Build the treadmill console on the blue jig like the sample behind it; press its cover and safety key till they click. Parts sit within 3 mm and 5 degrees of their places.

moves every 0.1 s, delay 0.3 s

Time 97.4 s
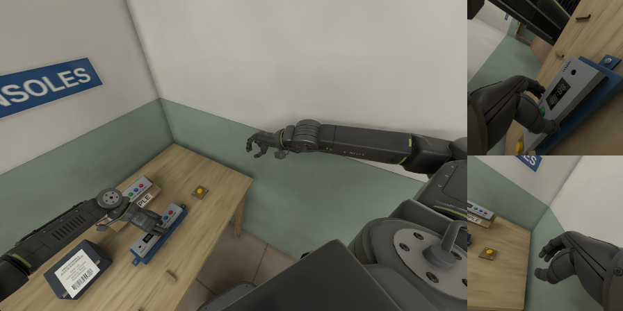C545 R521603354469595511438472573020t512523604i520556606m505556605r491534556l482533550e614559297 L430659309517595525414503551051t512492604i520428605m505428605r491464547l481465543e391591245 E475545

L500507499
L500504499
L500502499500500500500
L500500499
L500497499
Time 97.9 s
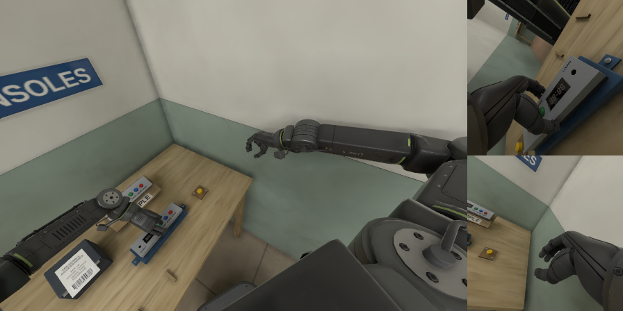C545 R520603354469595510438472573020t512523604i520556606m505556605r491534556l482533550e614559298 L429659309518595525414503550051t512492604i520428605m505428605r491464547l481465543e391591246 E475545

L500496499
L500496499
hold
hold
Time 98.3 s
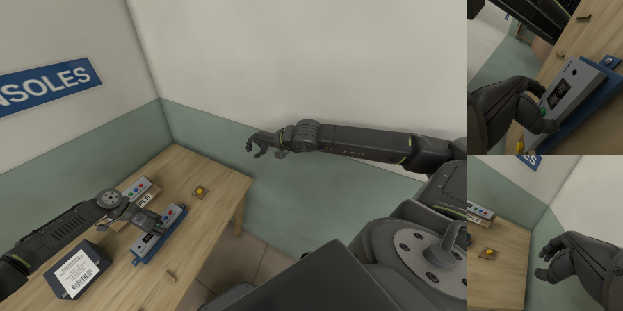C545 R521603354469595510438472573020t512523604i520556606m505556605r491534556l482533550e614559297 L430659309518595525414503550051t512492604i520428605m505428605r491464547l481465543e391591245 E475545

L500498498t502463490i498517498m499519495
L500499498t500487499i499506500m500507499
Lt500501500i500499500m500499500
L500499499t500501500i500499500m500499500
Lt500501500i500498500m500498500
Lt500501500i500498500m500498500
Lt500505499i500495500m500495500r500501501l500500501
